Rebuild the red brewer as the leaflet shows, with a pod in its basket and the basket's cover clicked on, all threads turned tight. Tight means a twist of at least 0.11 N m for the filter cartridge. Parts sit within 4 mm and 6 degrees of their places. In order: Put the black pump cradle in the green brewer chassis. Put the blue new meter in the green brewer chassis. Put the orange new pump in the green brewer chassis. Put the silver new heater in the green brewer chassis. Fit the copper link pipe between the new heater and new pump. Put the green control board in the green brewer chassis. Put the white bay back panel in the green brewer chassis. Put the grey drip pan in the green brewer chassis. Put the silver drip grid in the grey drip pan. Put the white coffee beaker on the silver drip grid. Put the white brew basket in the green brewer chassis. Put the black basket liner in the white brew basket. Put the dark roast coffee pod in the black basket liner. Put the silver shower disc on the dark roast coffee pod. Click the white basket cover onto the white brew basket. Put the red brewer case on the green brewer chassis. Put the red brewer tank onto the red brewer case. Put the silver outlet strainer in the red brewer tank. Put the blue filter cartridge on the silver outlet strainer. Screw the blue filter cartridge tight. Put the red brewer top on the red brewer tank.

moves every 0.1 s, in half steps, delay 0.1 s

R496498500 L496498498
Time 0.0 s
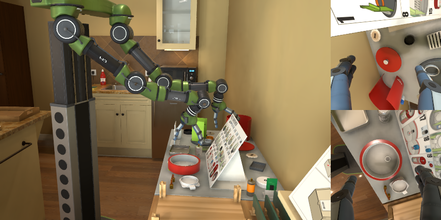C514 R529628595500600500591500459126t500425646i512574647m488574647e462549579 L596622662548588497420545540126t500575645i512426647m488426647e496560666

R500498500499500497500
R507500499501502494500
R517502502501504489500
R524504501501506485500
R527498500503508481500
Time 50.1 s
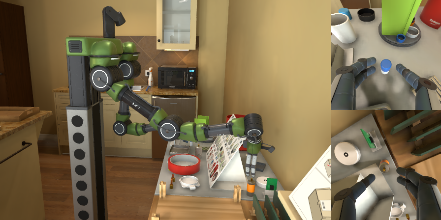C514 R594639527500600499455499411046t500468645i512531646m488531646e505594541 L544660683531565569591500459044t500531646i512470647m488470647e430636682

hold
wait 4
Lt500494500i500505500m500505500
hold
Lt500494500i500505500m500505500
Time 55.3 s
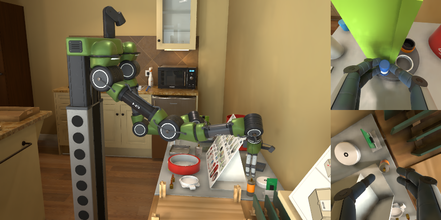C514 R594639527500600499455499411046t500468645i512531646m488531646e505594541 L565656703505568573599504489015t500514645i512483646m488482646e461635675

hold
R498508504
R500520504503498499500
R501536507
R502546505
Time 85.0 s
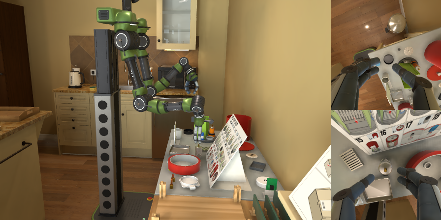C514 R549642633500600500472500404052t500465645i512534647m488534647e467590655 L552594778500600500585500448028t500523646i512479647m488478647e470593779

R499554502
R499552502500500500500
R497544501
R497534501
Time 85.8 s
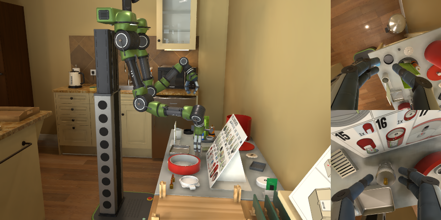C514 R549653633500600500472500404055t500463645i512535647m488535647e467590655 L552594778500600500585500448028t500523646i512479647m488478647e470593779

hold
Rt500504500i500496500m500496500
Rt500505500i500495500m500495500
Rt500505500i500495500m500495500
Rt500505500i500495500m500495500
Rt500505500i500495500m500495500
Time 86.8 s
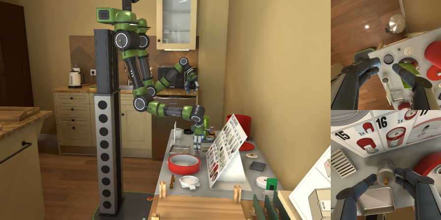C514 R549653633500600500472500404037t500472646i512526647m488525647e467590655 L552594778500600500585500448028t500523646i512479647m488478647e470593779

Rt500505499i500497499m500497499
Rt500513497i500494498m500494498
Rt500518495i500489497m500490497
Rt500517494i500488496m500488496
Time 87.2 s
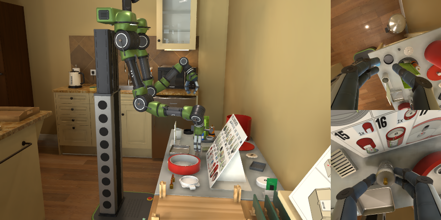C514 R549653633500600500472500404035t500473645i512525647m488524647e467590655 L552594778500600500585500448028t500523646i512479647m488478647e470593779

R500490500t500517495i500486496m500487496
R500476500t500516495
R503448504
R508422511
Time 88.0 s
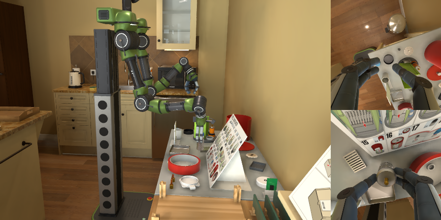C514 R552638637500600500473500404033t500475645i512525646m488524647e469589655 L552594778500600500585500448028t500523646i512479647m488478647e470593779

R589458590500488500500
R589476599500486500500
R586488604500486500500
R580494608502486501500
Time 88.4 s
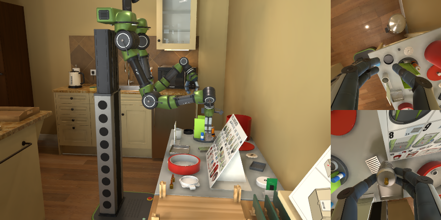C514 R568630653499600499481499402033t500475645i512525646m488524647e484584658 L552594778500600500585500448028t500523646i512479647m488478647e470593779

R569496611501486498500
R558496612501486498500
R542496611501484498500
R529496611501484498500
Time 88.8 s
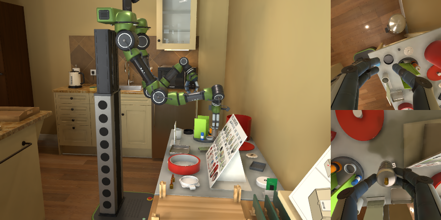C514 R580630671499600499489499401033t500475645i512525646m488524647e494579663 L552594778500600500585500448028t500523646i512479647m488478647e470593779

R514496610501484498500
R500496610501486498500
R487496610501486498500
R477500607502486501500
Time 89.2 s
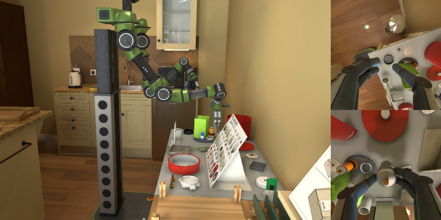C514 R583630687499600499497499400033t500475645i512525646m488524647e496577668 L552594778500600500585500448028t500523646i512479647m488478647e470593779

R471512597502486501500
R471528584502488501500
R477554558501492498500
R485570535
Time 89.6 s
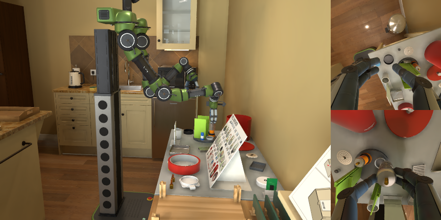C514 R580631704499600500505500400033t500475645i512525646m488524647e495578675 L552594779500600500585500448028t500523646i512479647m488478647e470593779

R493566514501498498500
R496548504
R497526501
R498510499500500500500
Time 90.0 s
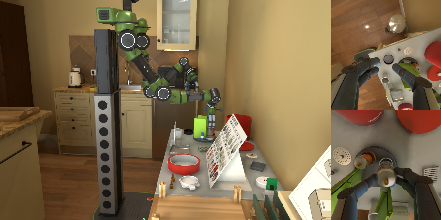C514 R578642709500600500507500400033t500475645i512525646m488524647e494578676 L552594778500600500585500448028t500523646i512479647m488478647e470593779

hold
hold
hold
hold
hold
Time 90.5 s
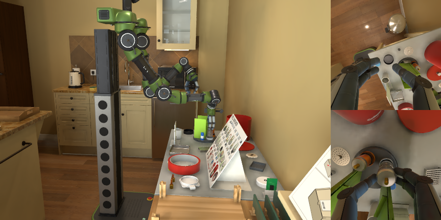C514 R578644709499600500507500400033t500475645i512525646m488524647e495578676 L552594778500600500585500448028t500523646i512479647m488478647e470593779

hold
R496500498501500498500
R496504500
R496508500
R497512501501500498500
R498516499
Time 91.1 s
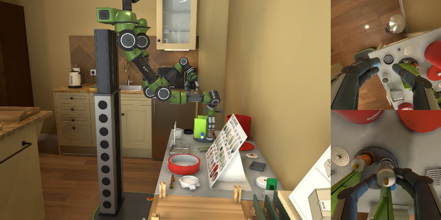C514 R578646709500600500507500400033t500475645i512525646m488524647e494578676 L552594778500600500585500448028t500523646i512479647m488478647e470593779

R498520499
R498518499
R498514499
hold
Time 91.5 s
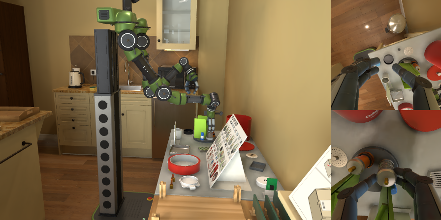C514 R578649709500600500507500400033t500475645i512525646m488524647e495578676 L552594778500600500585500448028t500523646i512479647m488478647e470593779

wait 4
R496498498
hold
hold
Rt500508498i500493498m500493498 L499498488500506500500
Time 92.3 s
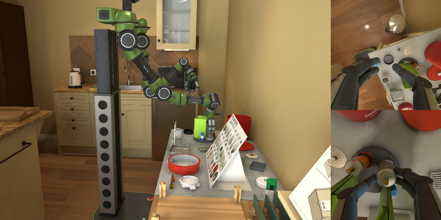C514 R578649709501600500507500400033t500475645i512525646m488524647e495578676 L552594779500600500585500448028t500523646i512479647m488478647e470593779

R496496498t500499500i500499500m500500501 L499498475500512500500
Rt500498500i500501500m500502500 L501498453500524500500
R496494498t500498500i500503500m500503500 L505498433500534500500
R498484499t500497500i500504500m500504500 L506498418500542500500
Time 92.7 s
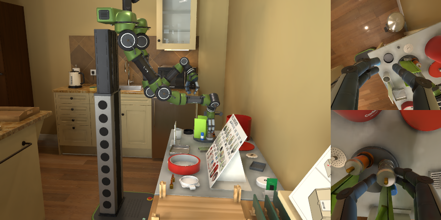C514 R578649709501600500507500400037t500472645i512526647m488525647e495578676 L552594774500600500581500441028t500523646i512479647m488478647e471593779

R498470499t500496500i500505500m500506500 L508498410500546500500
R498444499t500496500 L507498407498548499500
R497420496t500498500i500502500 L506498409498550499500
R492394489500504500500 L503498410498550499500
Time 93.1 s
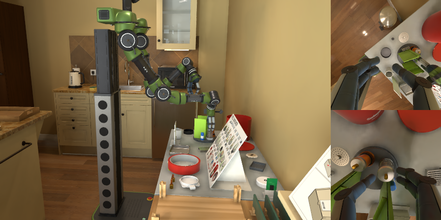C514 R578644709501600500507500400046t500468645i512531647m488531647e494578676 L554594759500600500562500422028t500523646i512479647m488478647e474592776

R486380475500510500500 L502498411500550500500
R473384451500522500500 L500498411500548500500
R461398426499532502500 L498498411500548500500
R450430405499542502500 L497498413498548499500
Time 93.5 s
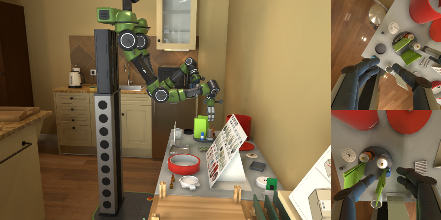C514 R576625704501600500499500400047t500468645i512531647m488532647e491580675 L555594745500600501538501407028t500523646i512479647m488478647e479591773

R443460395499546502500 L494498414497550501500
R442484390499548502500 L492498418497550501500
R442494390500550500500 L490498419498548499500
R442498390500550500500 L486500421496546498500
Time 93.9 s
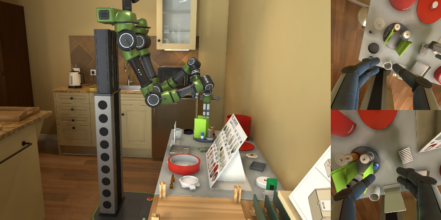C514 R567618687501600500474500404047t500468645i512531647m488532647e480586669 L554594730500600500510500400028t500523646i512479647m488478647e484589769

R442500390500550500500 L483498422496544496500
R442500390499548502500 L480498425492544494500
R442500390499548502500 L478498428490542493500
R442500390499548502500 L476498432490540493500
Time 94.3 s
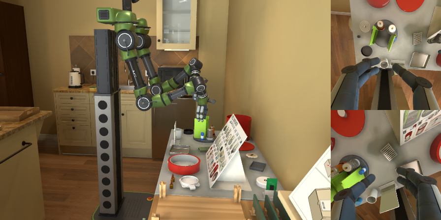C514 R557618668501600500447501415047t500468645i512531647m488532647e468590664 L552594717502600497484498401028t500523646i512479647m488478647e487587764

R442500392499550502500 L474500433488540492500
R442498392498550499500 L469500433488538492500
R442498392498550499500 L467500436488538492500
R441498391498548499500 L464500439488538492500
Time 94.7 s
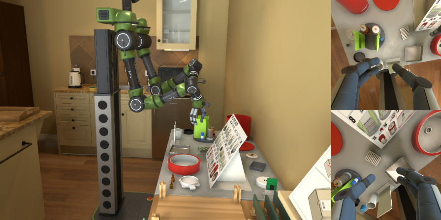C514 R548618650501600500425501434047t500468645i512531647m488532647e459592663 L548594705506599490462493408028t500523646i512479647m488478647e487587761

R441500391499548502500 L461506440489538490500
R444510393499548502500 L461528440494540490500
R448524400499546502500 L460554442499542493500
R458532420497536501500 L458582445505546494500
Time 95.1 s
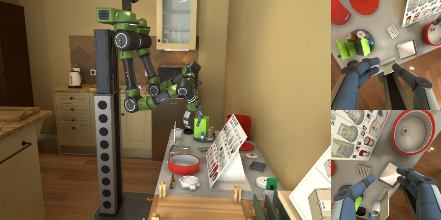C514 R539619631500600501410501457047t500468645i512531647m488532647e452593662 L542597695508598484442492419028t500523646i512479647m488478647e485587758

R468534443497526501500 L458602450511548496500
R481524470 L459612452513548496500
L460614455513548497500
L459612457513548497500
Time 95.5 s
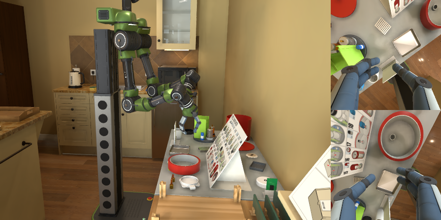C514 R534624622500600500404500470047t500468645i512531647m488532647e449594663 L534616685507599489420499441028t500523646i512479647m488478647e482587755

L458610459513548500500
L459606461514548503500
L461602462513548505500
L461600462511548505500
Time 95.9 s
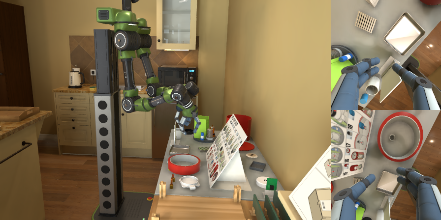C514 R534624622500600500404500470047t500468645i512531647m488532647e449594663 L528634678503600496406502465028t500523646i512479647m488478647e483585749

L463598463508544506500
L466584469506536505500
L475562478504526502500
L483536489
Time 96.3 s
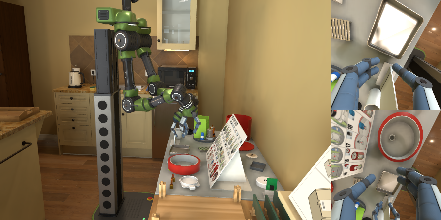C514 R534624622500600500404500470047t500468645i512531647m488532647e449594663 L523648673500600500401500485028t500523646i512479647m488478647e485582742

hold
L496504500498502499500
hold
hold
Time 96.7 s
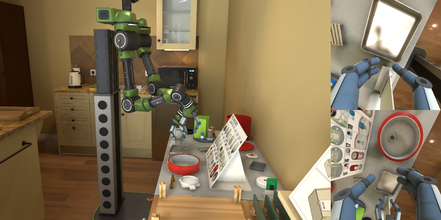C514 R534624622500600500404500470047t500468645i512531647m488532647e449594663 L521652672500600500401500490028t500523646i512479647m488478647e485581740

hold
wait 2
R500498504
hold
hold
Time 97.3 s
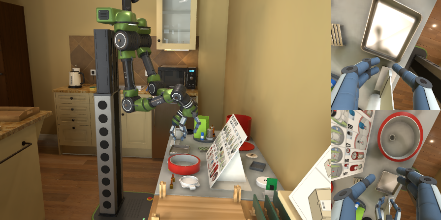C514 R534624622500600500404500470047t500468645i512531647m488532647e449594663 L521652672500600500401500490028t500523646i512479647m488478647e485581740

R498498504
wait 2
R498492504 L498492504
R498480504e501482498 L498480504e503482499
R499462502e501464498 L498462504e503462499
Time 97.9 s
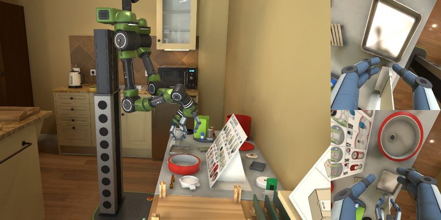C514 R534623622500600500404500470047t500468645i512531647m488532647e449593663 L521651672500600500401500490028t500523646i512479647m488478647e485581740

R497448501e500448500 L499450502e504446497
R497448501e500448500 L497448501e504444497
R496458503e500458500 L497460501e504456497
L497476501
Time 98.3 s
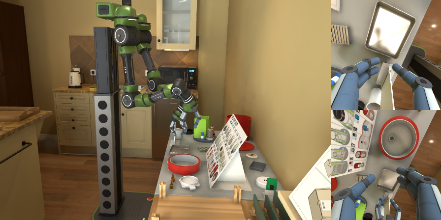C514 R534616622500600500404500470047t500468645i512531647m488532647e449587663 L521643672500600500401500490028t500523646i512479647m488478647e485574740

hold
hold
R499498502
hold
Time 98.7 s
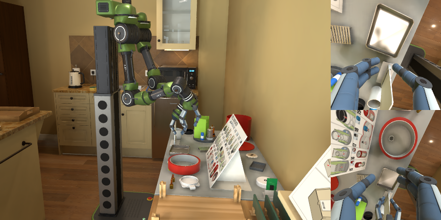C514 R534614622500600500404500470047t500468645i512531647m488532647e449584663 L521642672500600500401500490028t500523646i512479647m488478647e485571740

L498498504
hold
B500497500
B500492500
B500485500
B500478500
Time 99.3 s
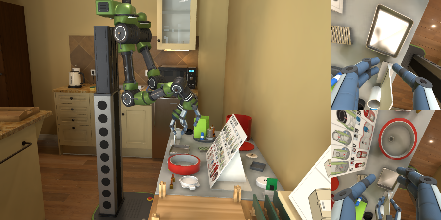C514 R534614621500600499404500470047t500468645i512531647m488532647e448584662 L521642671500600500401500490028t500523646i512479647m488478647e485571739

B500471500
B500464500
B499458500
B499453501
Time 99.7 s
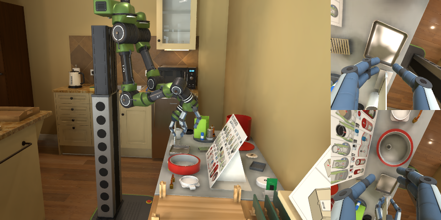C514 R532614607500600499404500470047t500468645i512531647m488532647e446584646 L520642657500600500401500490028t500523646i512479647m488478647e483571722

B499449501
B500444500
B500441500
B500438500
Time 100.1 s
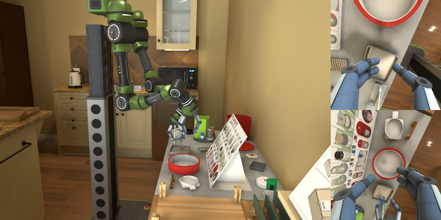C514 R530614588500600500405500470047t500468645i512531647m488532647e444584629 L517641638500600500401500490028t500523646i512479647m488478647e481571706

B499437501
B499436501
B500436500
B500436500
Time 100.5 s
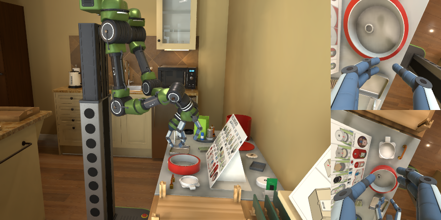C514 R527615561500600500405500470047t500468645i512531647m488532647e441584602 L514642611500600500401500489028t500523646i512479647m488478647e478571679

B499438500
B499440501
B500443500
B500447500
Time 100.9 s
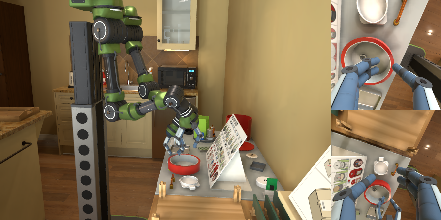C514 R524615535500600500405500470047t500468645i512531647m488532647e438584576 L511642585500600500401500489028t500523646i512479647m488478647e474571653

B500452500
B499457501
B499463501
B500470500
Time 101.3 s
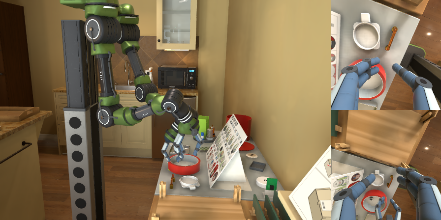C514 R521615512500600500405500470047t500468645i512531647m488532647e435584552 L508642562500600500401500489028t500523646i512479647m488478647e471571629

B500476500
B500483500
B500490500
hold
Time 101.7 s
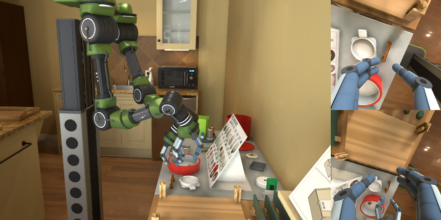C514 R520615503500600500405500470047t500468645i512531647m488532647e435584545 L507642553500600500401500489028t500523646i512479647m488478647e471571622

hold
hold
hold
hold
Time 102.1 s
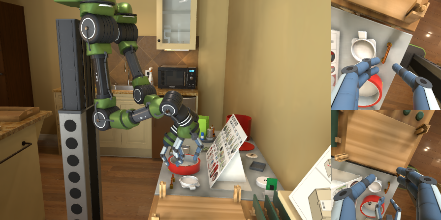C514 R520614503500600500405500470047t500468645i512531647m488532647e434584544 L507642553500600500401500489028t500523646i512479647m488478647e471571621

hold
hold
hold
hold
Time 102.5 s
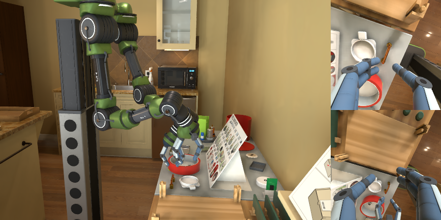C514 R520615502500600500405500470047t500468645i512531647m488532647e435584544 L507642552500600500401500489028t500523646i512479647m488478647e471571620

L498498504500504500500
L497498501500508500500
L497502501500516500500
L497508501500524500500
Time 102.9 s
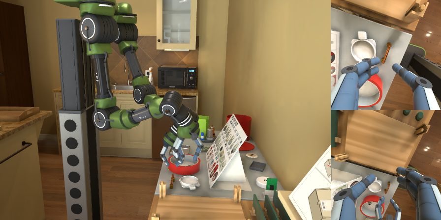C514 R520614503500600500405500470047t500468645i512531647m488532647e435584544 L507642553500600500400500491028t500523646i512479647m488478647e471571620

L498522504500530500500
L498534504500532500500
L498536504500526500500
L496532503500518500500
